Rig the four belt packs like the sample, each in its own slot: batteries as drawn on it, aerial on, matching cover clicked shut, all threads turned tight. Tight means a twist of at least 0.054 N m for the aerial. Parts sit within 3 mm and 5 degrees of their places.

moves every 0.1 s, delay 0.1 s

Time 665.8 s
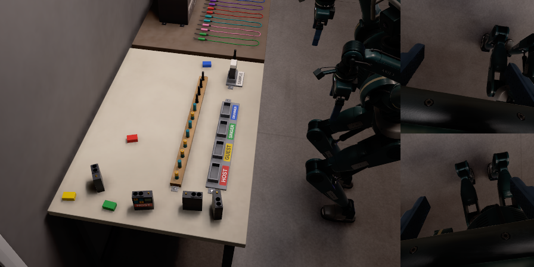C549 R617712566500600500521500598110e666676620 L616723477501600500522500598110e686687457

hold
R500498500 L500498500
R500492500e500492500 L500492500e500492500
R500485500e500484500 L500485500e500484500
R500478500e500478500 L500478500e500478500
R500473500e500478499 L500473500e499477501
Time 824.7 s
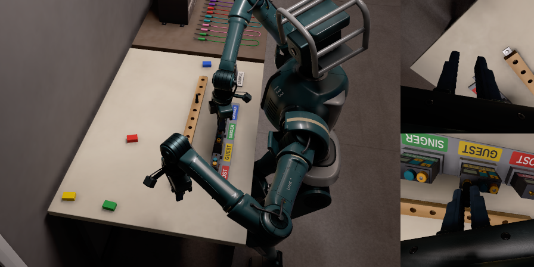C549 R523753482500600499501499400010e546656540 L488740400500600500458500591022e546707358

R499503501501563500500e518487477
R499503501501563500500e510494486
R499504501501562500500e503499494
R499504501501558500500e499502499
R499503501501538500500e497502500
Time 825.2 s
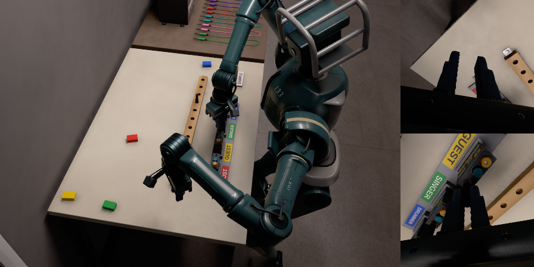C549 R523753482500600499412500452010e551652534 L488740400500600500458500591022e546708358

hold
hold
hold
R500500500500500500500
hold
hold
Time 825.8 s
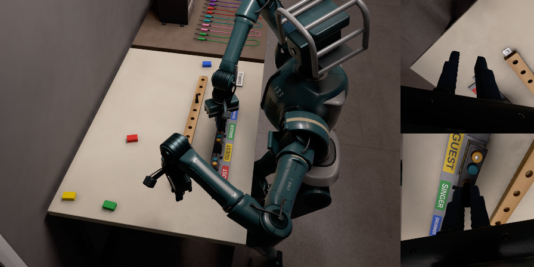C549 R523753482501600499407500464010e551652535 L488740400500600500458500591022e546707358

hold
R500502500500476501510
R500503500500452500500
R500503500500439500500
R500501500500438500500
R501500500500438500500
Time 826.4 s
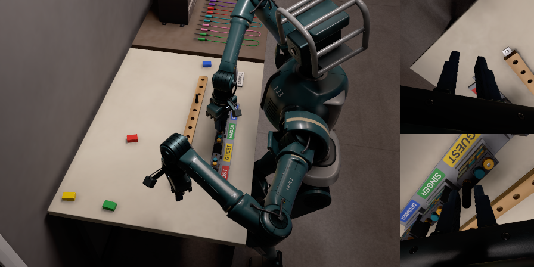C549 R523754482500600500448500415020e543658542 L488740400500600500458500591022e546707358

R500500500500439499500
R500500500499438499500
R500501500499438500500e485520513
R500501500499438500500
R500500499500438500500
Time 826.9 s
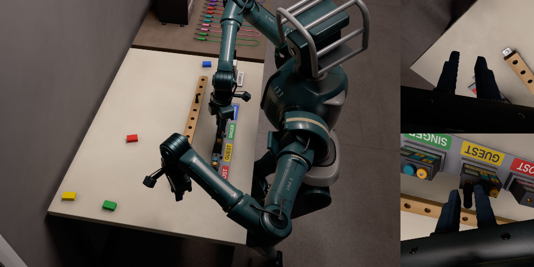C549 R523754482500600500553500415020e535669550 L488740400500600500458500591022e546707358

R500500500500438500500
R500500500500438500500e491517507
R501500500500438499500
R500500500500438499500
R500500500499438499500e492517506
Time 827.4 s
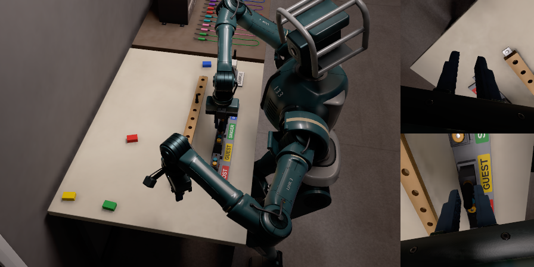C549 R523754482500600500599500510020e529679554 L488740400500600500458500591022e546707358

R500500500499438500500
R501500499499438500500
R500501500500438500500
R499501500500438500500e495514502
R500500500500438500500
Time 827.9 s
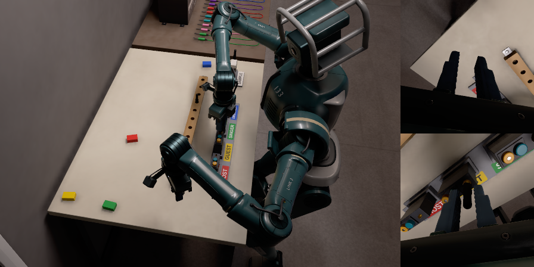C549 R523754482500600500536500593020e526688556 L488740400500600500458500591022e546707358

R501500500500438499500
R500500500500447499488
R500500500500488500500e500501500
R500500500500532501500
R500500500501556500500
